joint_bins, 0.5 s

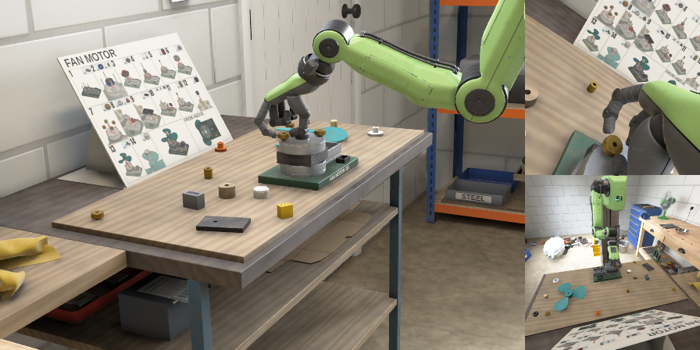R joints 15 12 100 -80 20, 559 -255 100, 0 0 -100, 94 -33 0, 7, tips 8 31 106, 30 63 108, 6 44 70, -10 42 62. Torso joints 790. Base. Camera 187 1241 491, 26 -92 -29, -97 -26 -4

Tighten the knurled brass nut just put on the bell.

128 128 128 128 128 0 133 132 127 125 123 126 128 128 128 128 128 128 128 128 128 128
